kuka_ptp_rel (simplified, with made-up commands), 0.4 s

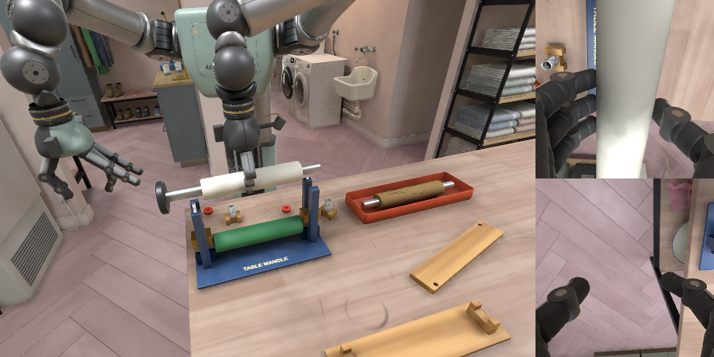R joints 117 22 -124 76 -73 30 30, 631 -201 244, -1 0 -100, -36 93 0, 60, tips 0 -40 145, 23 101 131, 0 38 147, -23 101 131. L joints 117 22 -118 96 -70 22 5, 551 118 224, 0 0 -100, 92 38 0, 40, tips 0 29 144, 23 -29 146, 0 -29 147, -23 -29 146. Torso joints 855. Base. Camera 1071 243 544, -85 -12 -52, -11 99 -5

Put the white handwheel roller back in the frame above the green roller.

R: PTP_REL {A1 0.03, A2 0.06, A3 0.02, A4 0.10, A5 0.00, A6 -0.03, A7 0.03}
R: GRIP(60.9)
L: PTP_REL {A1 -1.25, A2 -0.05, A3 -0.31, A4 0.03, A5 0.75, A6 -1.25, A7 0.21}
L: GRIP(25.6)
